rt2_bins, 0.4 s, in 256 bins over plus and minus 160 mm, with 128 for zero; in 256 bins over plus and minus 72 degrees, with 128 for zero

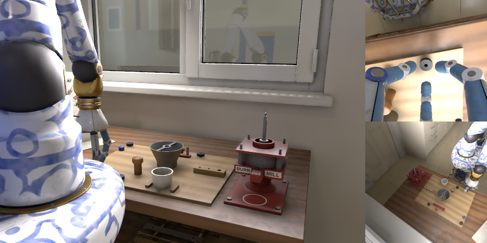R 365 162 55, 0 0 -100, 63 78 0, 35, tips 0 -26 147, 22 13 147, -22 13 146. Camera -244 -387 352, 89 41 -23, 42 -91 0

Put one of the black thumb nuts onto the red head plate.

0 128 128 107 128 128 128 192 128 128 128 128 128 128 128 128 128
